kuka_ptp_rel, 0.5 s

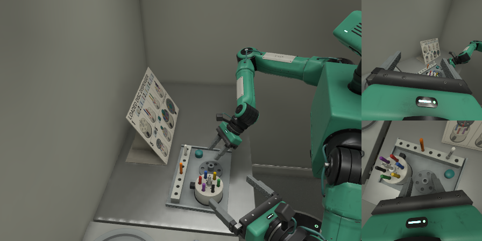R joints 80 28 -99 127 -142 69 72, 482 24 922, 49 38 -78, 61 -79 0, 50. L joints 0 36 66 136 -72 83 -15, 357 427 1217, 80 -59 -7, -60 -80 -3, 110. Torso joints 635. Base. Camera 330 859 1777, 26 -73 -63, -95 -31 -2

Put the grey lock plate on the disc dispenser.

R: PTP_REL {A1 -4.39, A2 0.26, A3 -1.92, A4 -2.13, A5 -5.52, A6 -1.73, A7 0.07}
L: PTP_REL {A1 -0.01, A2 -0.01, A3 0.03, A4 0.05, A5 0.01, A6 0.00, A7 0.03}
